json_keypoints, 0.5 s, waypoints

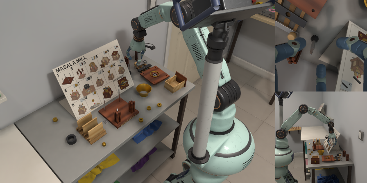R 571 -65 147, 11 -1 -99, 2 100 -1, 56, tips 0 -36 147, 31 18 146, -31 18 147. Base. Camera -310 814 1049, 51 -52 -68, -70 -71 2
{"arm": {"points": [558.1, -63.6, 266.7, 570.0, -102.8, 147.7, 571.7, -27.1, 147.0], "thumb": [0.0, -35.7, 146.8], "index": [31.3, 17.7, 146.5], "middle": [-31.0, 17.9, 146.9]}, "base": [0.0, 0.0, 0.000]}

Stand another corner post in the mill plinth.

{"arm": {"points": [663.9, -96.4, 251.9, 695.4, -133.0, 135.7, 663.3, -64.8, 130.1], "thumb": [0.0, -35.5, 146.8], "index": [31.3, 17.8, 146.4], "middle": [-31.1, 18.0, 146.9]}}
